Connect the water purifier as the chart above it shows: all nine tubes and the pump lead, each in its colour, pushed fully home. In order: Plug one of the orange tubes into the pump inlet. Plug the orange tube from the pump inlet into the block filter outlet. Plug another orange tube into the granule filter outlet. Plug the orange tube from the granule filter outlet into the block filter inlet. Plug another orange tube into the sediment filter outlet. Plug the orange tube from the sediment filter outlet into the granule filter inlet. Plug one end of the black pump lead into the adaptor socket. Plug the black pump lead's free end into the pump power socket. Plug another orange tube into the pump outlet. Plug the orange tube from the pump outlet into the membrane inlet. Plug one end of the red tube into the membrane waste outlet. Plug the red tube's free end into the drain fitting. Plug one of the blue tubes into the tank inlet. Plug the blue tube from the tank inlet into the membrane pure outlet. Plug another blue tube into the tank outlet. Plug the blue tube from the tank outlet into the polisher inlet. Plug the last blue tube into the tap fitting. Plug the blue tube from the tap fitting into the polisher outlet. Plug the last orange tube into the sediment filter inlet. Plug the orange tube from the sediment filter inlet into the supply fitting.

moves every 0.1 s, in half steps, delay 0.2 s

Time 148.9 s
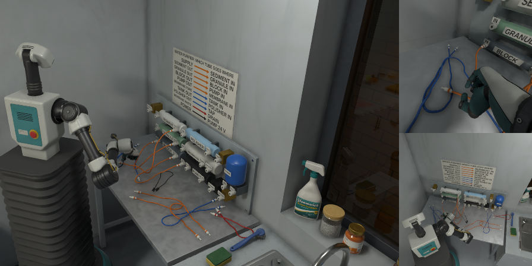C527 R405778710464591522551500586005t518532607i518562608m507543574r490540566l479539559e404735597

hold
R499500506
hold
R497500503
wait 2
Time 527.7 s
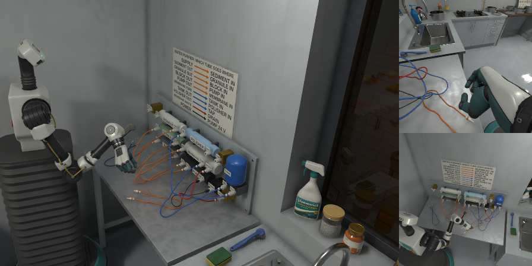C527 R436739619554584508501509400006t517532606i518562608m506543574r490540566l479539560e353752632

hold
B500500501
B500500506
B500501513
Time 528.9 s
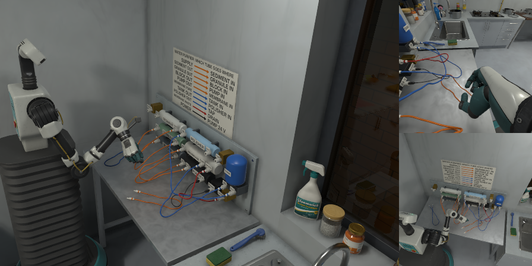C527 R441739651550584519522509403006t517532606i518562608m506543574r490540566l479539560e358751645

B502505574
B502505577
B502505579
B502505580
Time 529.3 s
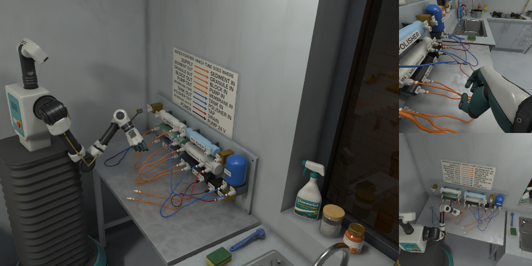C527 R440739684544584530544509410006t517532606i518562608m506543574r490540566l479539560e360751660

B503506582
B503506581
B502505581
B502505579
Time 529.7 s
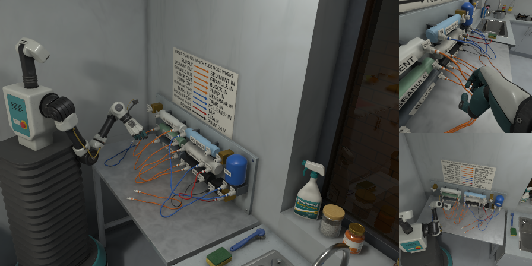C527 R430739719536584540564509424006t517532606i518562608m506543574r490540566l479539560e359751676

B502505574
B502505571
B502504565
B502504560
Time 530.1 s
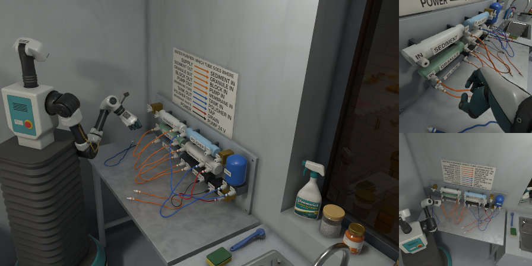C527 R413739749526584547580509441006t517532606i518562608m506543574r490540566l479539560e353751691

B501503555
B501503549
B501503541
B501502533
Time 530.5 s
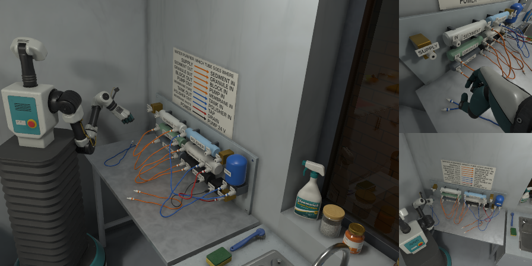C527 R395739770516584551590509457006t517532606i518562608m506543574r490540566l479539560e348751700

B501501524
B501501516
B500501508
hold
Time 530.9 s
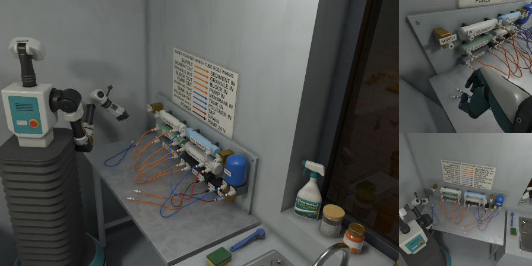C527 R388739776513584552592509462006t517532606i518562608m506543574r490540566l479539560e345752704

hold
hold
hold
hold
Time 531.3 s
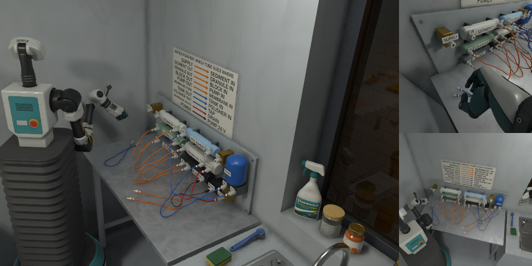C527 R387739776513584552592509463006t517532606i518562608m506543574r490540566l479539560e344752704

R505516495500504500500
R512538490498508500500
R523562487495512497500
R532578484491514496500
R535588481488514497500
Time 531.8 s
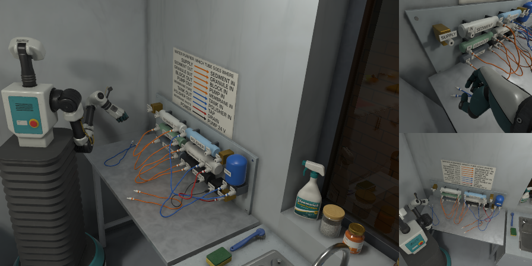C527 R389745775515585551591508459006t517532606i518562608m506543574r490540566l479539560e347753699

R532586483488514497500
R528582484490514498500
R526578485490514500500
R519564488492512500500
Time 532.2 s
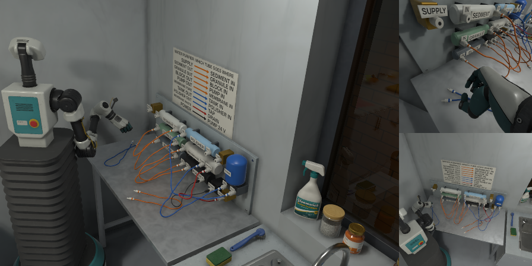C527 R398766771523589540586502448006t517532606i518562608m506543574r490540566l479539560e353755692

R512544492494508501500
R505526497498504502500
R500514498500504500500
R498506498500502500500
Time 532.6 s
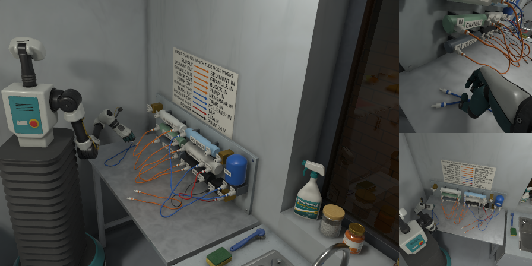C527 R402778769524591535582500443006t517532606i518562608m506543574r490540566l479539560e355755691

hold
hold
hold
hold
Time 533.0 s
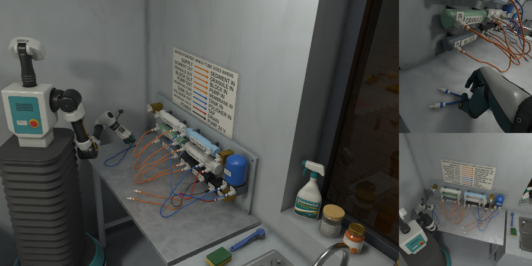C527 R402779769524591535581500442006t517532606i518562608m506543574r490540566l479539560e355755690

R500496502
R499494504
R498496502
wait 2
R498496500
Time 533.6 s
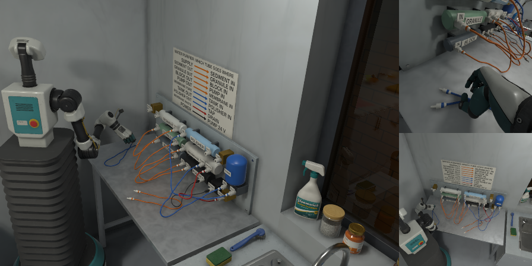C527 R402779769524591535581500442006t517532606i518562608m506543574r490540566l479539560e355755691

R503502505
R511510515
R519520525
R524530530
R522536529500502500500
